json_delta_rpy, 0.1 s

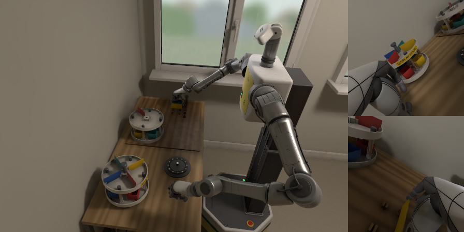R 544 -440 75, 2 12 -99, 100 -6 2, 60, tips 10 -1 134, 17 103 137, 7 47 69, -11 45 61. L 440 475 148, 20 -5 -98, -94 27 -21, 12, tips 16 -31 122, 18 -72 124, 7 -47 80, -11 -43 71. Base. Camera 394 1145 1129, 9 -80 -59, -99 -12 2

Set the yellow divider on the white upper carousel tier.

{"right": {"position": {"x": 6.6, "y": 10.6, "z": 10.3}, "rotation": {"roll": 0.0, "pitch": 0.0, "yaw": 1.4}, "grip": 0.43, "ring": {"ring_x": 0.0, "ring_y": 1.0, "ring_z": -0.8}}, "left": {"grip": 0.11}}
